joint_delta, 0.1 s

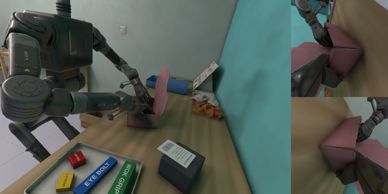R joints 53 42 -78 98 58 -27 -62, 514 -75 29, 72 9 -69, -19 98 -7, 4, tips 13 38 122, 21 57 123, 4 58 125, -12 58 121, -27 58 109. L joints 31 49 -57 118 25 -46 -20, 450 145 32, 59 18 -79, -28 96 1, 10, tips 14 -36 123, 21 -62 123, 4 -61 124, -12 -60 121, -28 -63 110. Torso joints 300. Base. Camera 581 -698 423, -15 92 -37, 97 21 12

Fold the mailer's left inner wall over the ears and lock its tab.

R487497498491486519495496t505525488i500492497m500492497r500497499l500500500 L529537481476630595442490t504474488i500509497m500508498r500502499l500501500
